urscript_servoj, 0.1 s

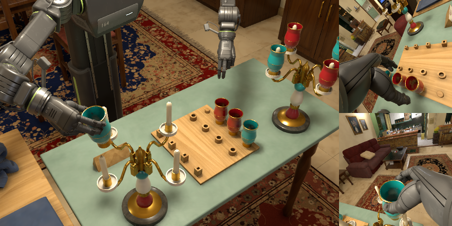R joints 68 61 -30 58 101 -75 19, 608 -447 496, 16 77 -62, 98 -20 -1, 44, tips 13 9 105, 19 66 105, 5 65 105, -8 34 48, -18 34 43. L joints 74 66 -87 114 79 -45 0, 484 196 253, 0 0 -100, -65 76 0, 68, tips 13 1 105, 20 -79 106, 5 -79 105, -8 -33 56, -18 -33 50. Torso joints 818. Base. Camera 1187 -771 1090, -53 52 -67, 70 71 -1
servoj([1.1937, 1.0623, -0.5270, 1.0188, 1.7611, -1.3027, 0.3331]) # right
rq_move(117) # right
set_thumb([0.013, 0.009, 0.105]) # right
set_index([0.019, 0.066, 0.105]) # right
set_middle([0.005, 0.065, 0.105]) # right
set_ring([-0.008, 0.034, 0.048]) # right
set_little([-0.018, 0.034, 0.043]) # right
servoj([1.2911, 1.1460, -1.5242, 1.9969, 1.3767, -0.7790, -0.0065]) # left
rq_move(40) # left
set_thumb([0.013, 0.001, 0.105]) # left
set_index([0.020, -0.079, 0.106]) # left
set_middle([0.005, -0.079, 0.105]) # left
set_ring([-0.008, -0.033, 0.056]) # left
set_little([-0.018, -0.033, 0.050]) # left
set_torso([0.818])
set_base([0.000, 0.000, 0.0000])

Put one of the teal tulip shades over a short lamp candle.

servoj([1.2240, 1.0530, -0.5949, 0.9278, 1.7941, -1.2797, 0.2530]) # right
rq_move(163) # right
set_thumb([0.014, 0.027, 0.103]) # right
set_index([0.019, 0.057, 0.104]) # right
set_middle([0.005, 0.054, 0.103]) # right
set_ring([-0.008, 0.034, 0.047]) # right
servoj([1.2892, 1.1465, -1.5251, 1.9973, 1.3752, -0.7766, -0.0064]) # left
rq_move(38) # left
set_thumb([0.012, 0.001, 0.105]) # left
set_middle([0.005, -0.080, 0.105]) # left
set_ring([-0.009, -0.033, 0.056]) # left
set_little([-0.018, -0.033, 0.049]) # left
set_torso([0.819])
set_base([0.000, 0.000, 0.0003])
